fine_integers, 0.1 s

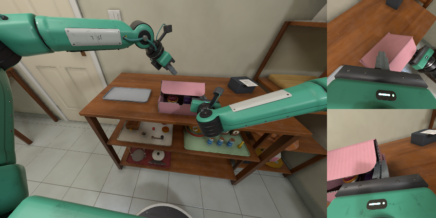R 609 -111 101, 99 -4 -15, -4 -100 -5, 2. L 647 34 202, 40 -54 -74, -82 -57 -3, 0. Base. Head 8 40. Camera 139 12 402, 76 11 -65, 14 -99 0
60875,-11126,10146,-23732,1008,-20437,228,64724,3427,20180,23593,-12471,9393,0,0,0,0,1407,6989

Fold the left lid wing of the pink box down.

60904,-11159,10089,-23752,1035,-20403,0,64234,578,19060,23242,-13160,8527,0,0,-5,-1,1418,6996
